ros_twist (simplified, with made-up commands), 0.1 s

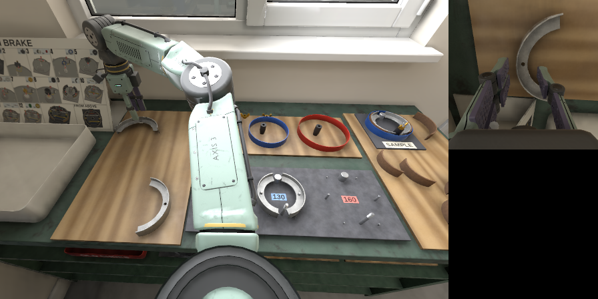R 780 335 72, 0 -1 -100, -100 -7 0, 40. Base. Camera 235 3 490, 67 3 -74, 4 -100 0

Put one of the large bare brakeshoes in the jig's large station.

twist: {linear: {x: 0.001, y: 0.009, z: -0.001}, angular: {x: 0.04, y: 0.06, z: -0.02}}
gripper: {position: 0.040}
cmd_vel: {linear: {x: 0.000, y: 0.000}, angular: {z: 0.00}}
